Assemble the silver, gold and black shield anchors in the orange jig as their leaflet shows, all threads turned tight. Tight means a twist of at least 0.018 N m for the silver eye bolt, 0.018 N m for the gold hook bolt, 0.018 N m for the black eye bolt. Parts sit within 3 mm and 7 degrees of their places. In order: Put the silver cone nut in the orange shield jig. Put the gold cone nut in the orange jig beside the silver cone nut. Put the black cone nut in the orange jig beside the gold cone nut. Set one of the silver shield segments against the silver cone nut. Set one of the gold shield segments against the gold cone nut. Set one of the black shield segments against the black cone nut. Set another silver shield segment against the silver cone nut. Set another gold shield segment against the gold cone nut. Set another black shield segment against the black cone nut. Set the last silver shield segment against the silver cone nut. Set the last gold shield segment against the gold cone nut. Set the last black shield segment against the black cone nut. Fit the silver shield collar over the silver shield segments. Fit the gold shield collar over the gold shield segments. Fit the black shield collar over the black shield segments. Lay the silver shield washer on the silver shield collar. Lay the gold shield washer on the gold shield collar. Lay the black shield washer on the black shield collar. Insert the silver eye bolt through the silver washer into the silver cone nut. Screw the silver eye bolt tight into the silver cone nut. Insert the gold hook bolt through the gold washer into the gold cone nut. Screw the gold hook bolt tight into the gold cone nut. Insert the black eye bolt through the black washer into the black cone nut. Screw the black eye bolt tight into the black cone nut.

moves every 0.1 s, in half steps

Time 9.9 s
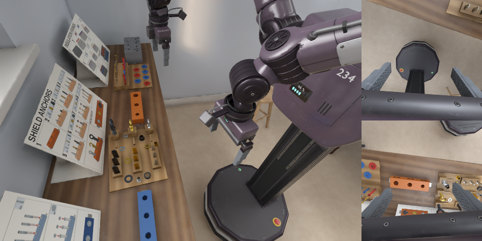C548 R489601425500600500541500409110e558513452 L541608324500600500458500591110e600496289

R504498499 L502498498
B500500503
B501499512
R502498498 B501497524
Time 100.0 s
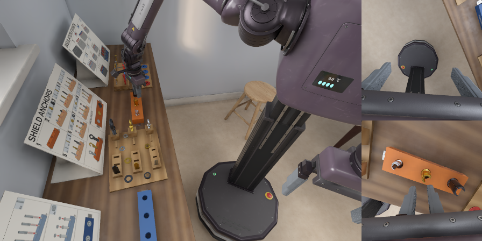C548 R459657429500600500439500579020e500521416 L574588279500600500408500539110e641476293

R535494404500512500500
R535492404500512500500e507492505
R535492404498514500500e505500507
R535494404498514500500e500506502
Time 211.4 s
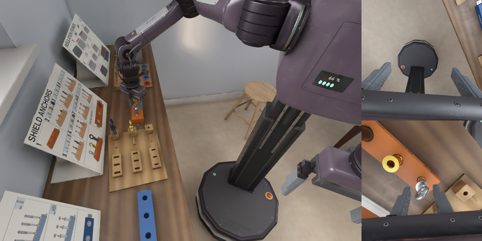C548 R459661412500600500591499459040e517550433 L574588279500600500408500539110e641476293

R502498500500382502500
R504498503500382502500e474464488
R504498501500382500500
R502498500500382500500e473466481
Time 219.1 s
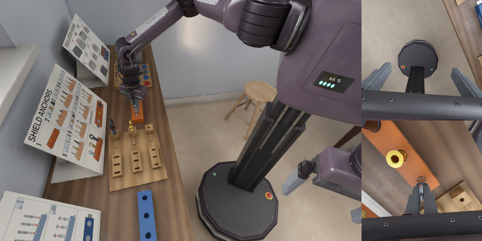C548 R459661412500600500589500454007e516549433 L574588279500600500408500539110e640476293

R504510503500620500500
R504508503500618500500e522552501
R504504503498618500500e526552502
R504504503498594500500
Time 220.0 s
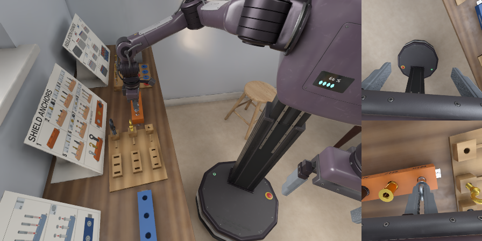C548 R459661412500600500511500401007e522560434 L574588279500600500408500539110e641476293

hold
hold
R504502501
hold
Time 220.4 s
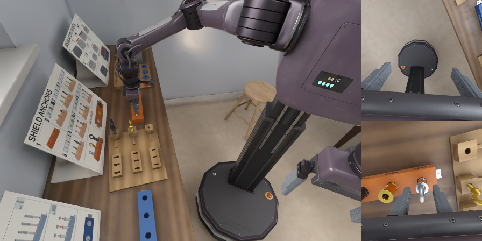C548 R459662412500600500511500401040e523560434 L574588279500600500408500539110e641476293

hold
R504496501500474500500
R502494500500426500500
R500494502500392500500e476464496
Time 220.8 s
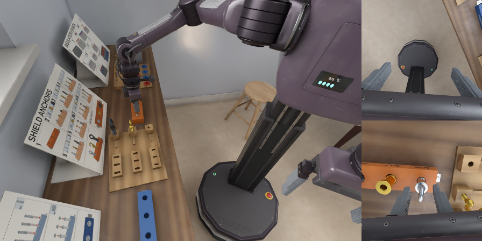C548 R459661412500600500546500411040e521557434 L574588279500600500408500539110e641476293

R502496502500384500500
R502498500500382500500
R502498500500382500500e473460490
R502498500500382500500
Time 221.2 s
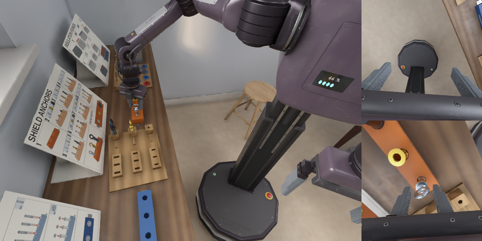C548 R459661412500600500595500470040e516548432 L574588279500600500408500539110e641476293

R504498503500382500500
R504498501500382500500e474464484
R502498500498382500500
R500498500498382502500
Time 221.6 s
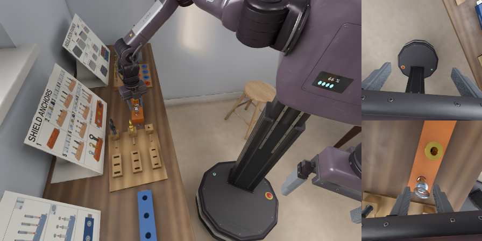C548 R459661412501600500576500565040e511539429 L574588279500600500408500539110e641476293

R502498500500382502500e477470480
R504498501500382500500
R502498500500382500500
R502498502500410502460e484484483
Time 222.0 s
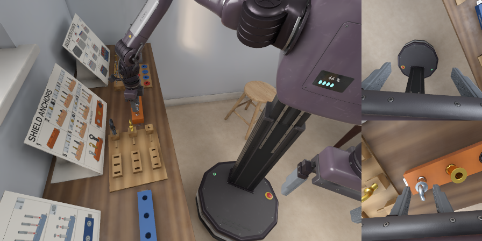C548 R459661412500600500499500600040e505532424 L574588279500600500408500539110e641476293

R502498500500458502500
R504498503500490500500
R504498503
hold
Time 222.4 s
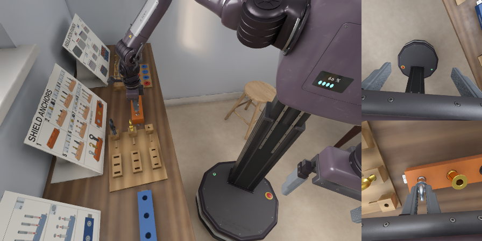C548 R459661412500600500489500599007e505532423 L574588279500600500408500539110e641476293

hold
hold
hold
R502500500500526502500
R502506500500574502500
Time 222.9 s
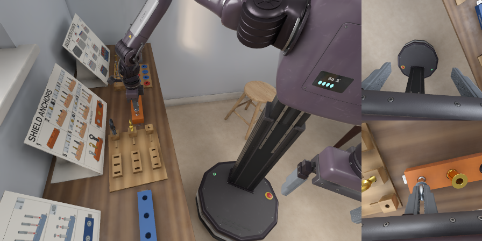C548 R459661412500600500497500600007e505532424 L574588279500600500408500539110e641476293

R502508500500608500500e514530516
R502508502500618500500e517538519
R502508502498618500500e523540522
R502508502498620500500e521540520
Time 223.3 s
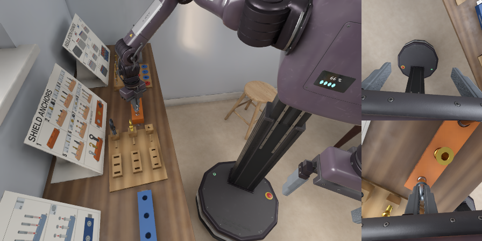C548 R459661412500600500572500569007e510538428 L574588279500600500408500539110e640476293

R502508500500620500500e520542515
R502508500500620500500e520544513
R504508503500620500500e526548514
R504508503500620500500
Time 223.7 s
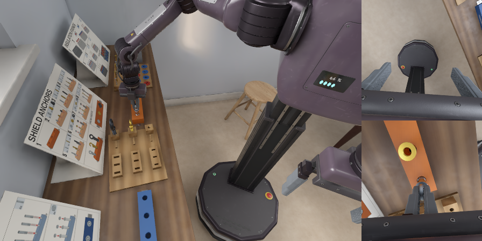C548 R459661412500600500600500497007e515547432 L574588279500600500408500539110e640476293

R504508503500620500500
R504508503500620500500e522550503
R504508503500620500500e524552502
R504504501500620500500e522548500
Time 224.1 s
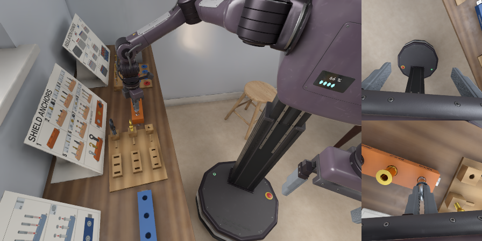C548 R459662412500600500551500414007e520556433 L574588279500600500408500539110e640476293

R504504501498592500533
R504504501498546500500
hold
hold
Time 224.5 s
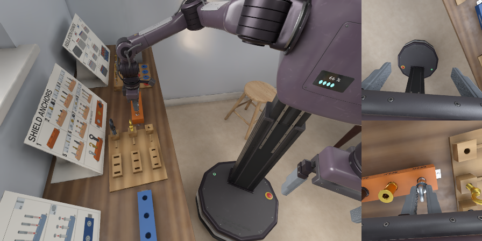C548 R459662412500600500511500401022e523561433 L574588279500600500408500539110e640476293

R502498500
hold
R504496501500474500500
R504494503500426500500
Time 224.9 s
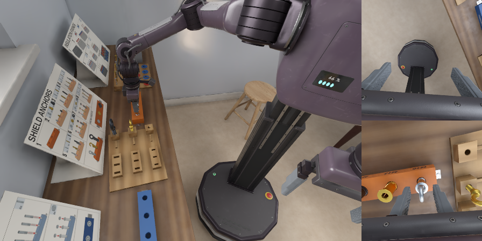C548 R459662412500600500518500402040e522560433 L574588279500600500408500539110e641476293

R502494502500392502500e482460501
R502496500500382502500
R502498500500382500500
R502498500500382500500e475462490
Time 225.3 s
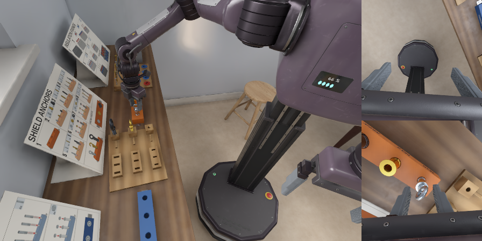C548 R459662412500600500580500440040e517550433 L574588279500600500408500539110e641476293

R502498500500382500500
R502498500500382502500
R504498501500382502500e474462486
R504498501500382500500
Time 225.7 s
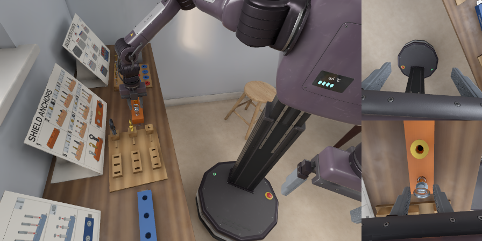C548 R459662412500600500597500526040e512542430 L574588279500600500408500539110e641476293

R502498502500384500500e473468479
R502498500500382502500
R502496500500382502500
R502496500500382500500e475476476
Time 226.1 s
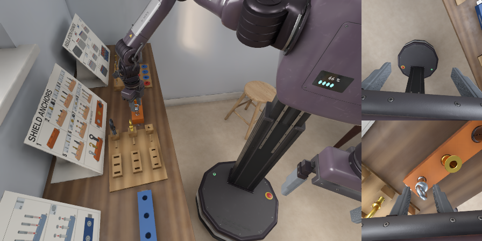C548 R459661412500600500530500595040e507534425 L574588279500600500408500539110e641476293

R502498500500410500500
R502498500500458500500
R502498502500490502500
hold
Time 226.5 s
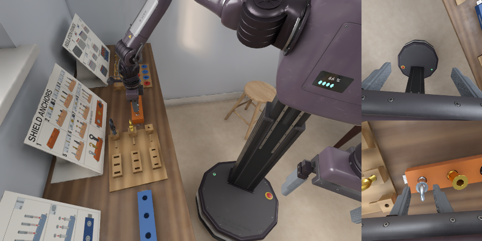C548 R459661412500600500489500599040e505532423 L574588279500600500408500539110e641476293

hold
R502498500500500500460
hold
hold
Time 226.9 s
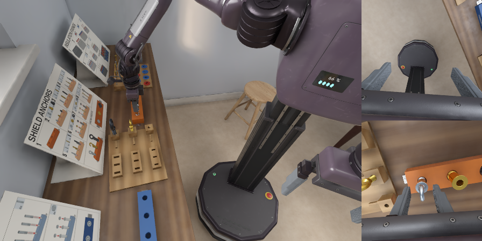C548 R459661412500600500489500599040e505532423 L574588279500600500408500539110e641476293

hold
hold
hold
hold
hold
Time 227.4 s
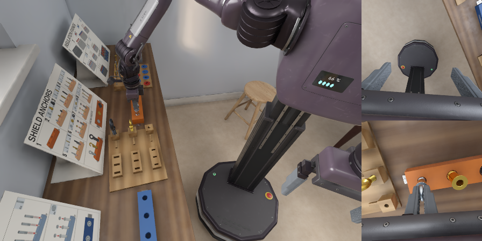C548 R459661412500600500489500599007e505532423 L574588279500600500408500539110e641476293

R504502501500518500500
R502510500500548500500
R502514500500568500500
R502516500500574500500e508530511
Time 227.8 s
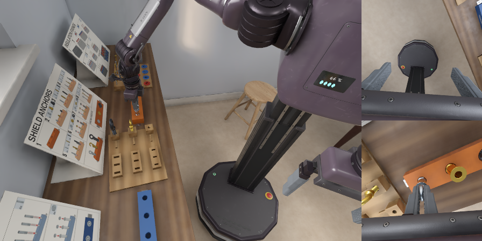C548 R459662412500600500519500598007e505533424 L574588279500600500408500539110e641476293

R502516500498576500500
R502514500498576500500
R502512500500576500500
R502512500500576500500e511528510
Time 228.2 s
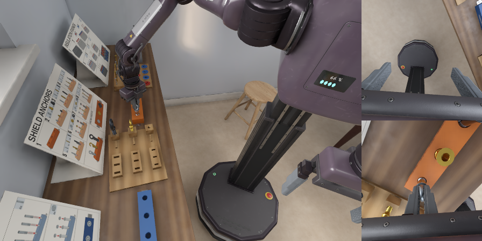C548 R459662412500600500569500572007e509538427 L574588279500600500408500539110e640476293

R504512501498576500500e514532512
R504512501498576500500e513530510
R502512500498576500500e513530508
R502512500500576500500e515536508
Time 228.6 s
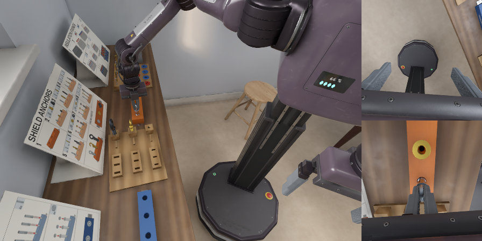C548 R459662413500600500595500530007e512543430 L574588279500600500408500539110e640476293

R502512500500574500500
R502512500498576500500
R502512500498576500500
R502512500500576500500
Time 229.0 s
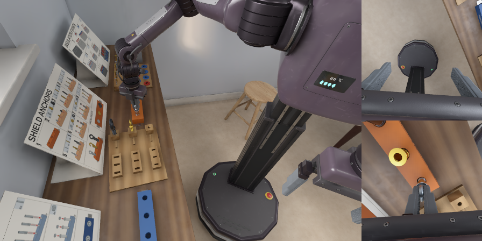C548 R459662412500600500594500467007e516549432 L574588279500600500408500539110e640476293

R502510500500576500500e519534505
R502510500500576502500e521538505
R502510500500576502500e518534503
R502510500498576500500e514532500
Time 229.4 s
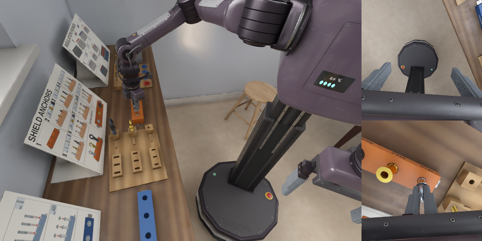C548 R459662412500600501562501422007e520556433 L574588279500600500408500539110e640476293

R502510500498578500500e512534498
R502510500500578500500e516532499
R502508500500560500500e511526498
R502502502498530500500
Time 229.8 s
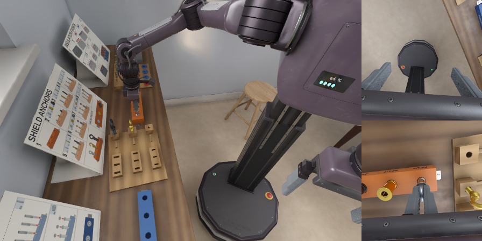C548 R459662412500600501515501401007e522561433 L574588279500600500408500539110e640476293

R502500502
hold
hold
hold
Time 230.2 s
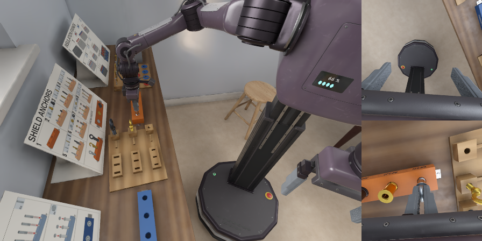C548 R459662412501600500511500401007e523562433 L574588279500600500408500539110e641476293

R502498500502500502533
hold
hold
hold
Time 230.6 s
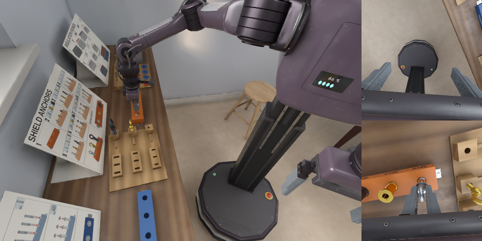C548 R459662412500600500511500401013e523561433 L574588279500600500408500539110e641476293

hold
hold
R504498501500472500500
R502496500500426500500
